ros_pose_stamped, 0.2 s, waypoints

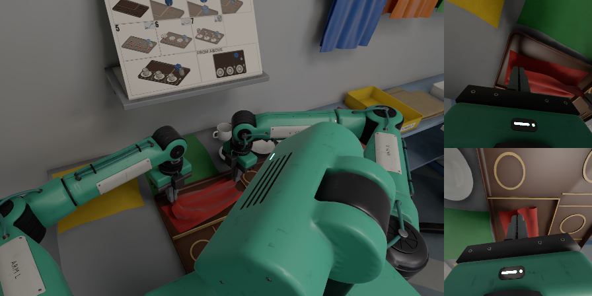R 531 -236 64, 0 1 -100, -98 -19 0, 2. L 536 -18 69, 0 0 -100, 21 -98 0, 2. Base. Camera -21 170 774, 64 -40 -65, -47 -88 8
right_pose: {position: {x: 0.5308, y: -0.2359, z: 0.0635}, orientation: {x: -0.772, y: 0.636, z: 0.004, w: 0.003}}
right_gripper: {position: 0.0017}
left_pose: {position: {x: 0.5356, y: -0.0176, z: 0.0690}, orientation: {x: 0.994, y: 0.105, z: -0.002, w: 0.001}}
left_gripper: {position: 0.0019}
base: {forward: 0.0000, left: 0.0000, turn_left: 0.000}

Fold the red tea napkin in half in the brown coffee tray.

right_pose: {position: {x: 0.5487, y: -0.2335, z: 0.0493}, orientation: {x: -0.768, y: 0.641, z: 0.003, w: 0.003}}
right_gripper: {position: 0.0000}
left_pose: {position: {x: 0.5509, y: -0.0146, z: 0.0496}, orientation: {x: 0.995, y: 0.100, z: -0.003, w: -0.002}}
left_gripper: {position: 0.0007}
base: {forward: 0.0005, left: 0.0003, turn_left: 0.000}
